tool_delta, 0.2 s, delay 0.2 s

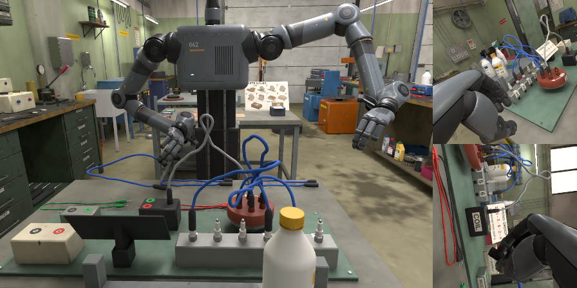R -195 333 961, -59 63 -51, 36 -36 -86, 6, tips 16 36 123, 25 60 125, 6 57 124, -13 42 57. L 428 250 833, -39 91 -14, 50 34 79, 24, tips 17 -26 123, 25 -67 125, 6 -67 125, -13 -40 67. Base. Camera 473, 0 28 96, 100 1 0

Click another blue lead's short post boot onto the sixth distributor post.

R540581478479484486494t505531486i499482493m500484491r500501499 L500500500500500500501t500500500i500501500m500500500r500500500 B500500500
